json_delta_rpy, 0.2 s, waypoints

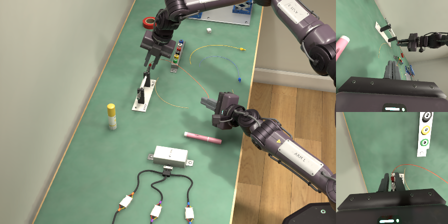R 393 -732 63, 22 -22 -95, -67 67 -31, 17. L 357 -450 81, 10 -96 -26, -40 -27 88, 0. Camera 1205 608 1305, -40 -61 -69, -83 55 0

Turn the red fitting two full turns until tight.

{"right": {"position": {"x": 1.0, "y": 1.9, "z": 0.1}, "rotation": {"roll": -4.9, "pitch": -4.9, "yaw": 0.4}}, "left": {"position": {"x": 1.5, "y": 1.1, "z": 0.0}, "grip": 0.03}}
